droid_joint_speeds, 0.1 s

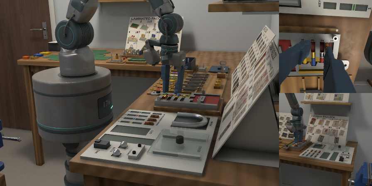R joints 8 26 124 1 34 -85, 448 -54 73, -6 2 -100, -97 24 7, 35. Torso joints 210. Base. Camera 748 -1232 423, -32 90 -29, 95 32 -3

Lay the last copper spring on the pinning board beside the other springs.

[0.09, 0.08, -0.06, 0.41, 0.13, 1.36, 0.61, 0.000, 0.000, 0.000, 0.00]
